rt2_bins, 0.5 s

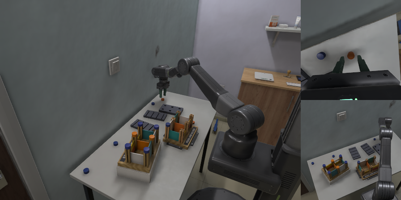R 669 -442 45, 0 0 -100, -27 -96 0, 41. Base. Camera 121 838 747, 41 -78 -47, -89 -46 1

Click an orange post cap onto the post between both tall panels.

0 126 129 104 128 128 128 161 128 128 128
